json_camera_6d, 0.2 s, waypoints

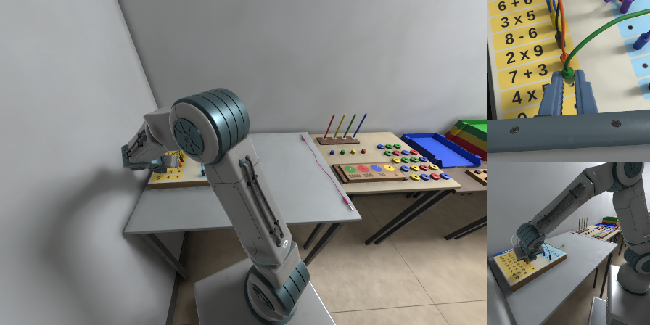R -302 2 704, 7 9 99, 100 6 -7, 13. Base. Head -23 43. Camera 587, 0 -73 -68
{"arm": {"position": [-0.302, 0.002, 0.704], "rotation": [0.070, -0.994, 0.086, 0.995, 0.064, -0.072], "gripper": 0.013}, "base": [0.000, 0.000, 0.000], "head": [-0.406, 0.749]}

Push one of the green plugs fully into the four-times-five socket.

{"arm": {"position": [-0.302, 0.003, 0.704], "rotation": [0.073, -0.994, 0.086, 0.995, 0.067, -0.069], "gripper": 0.000}, "base": [0.000, 0.000, 0.000], "head": [-0.406, 0.749]}
